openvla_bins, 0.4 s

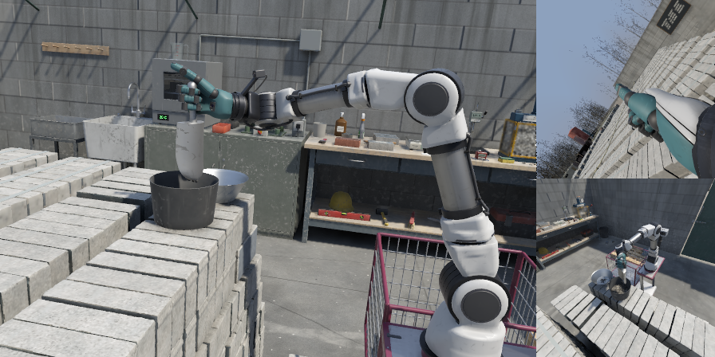R -185 -177 890, -40 12 -91, -91 -20 37, 0, tips 70 93 80, 22 41 62, 6 39 53, -12 41 47. Camera 1481, 7 -96 -26

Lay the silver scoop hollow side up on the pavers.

134 132 123 128 128 128 0 128 128 128 128 128 128 128 128 128 128 128 128
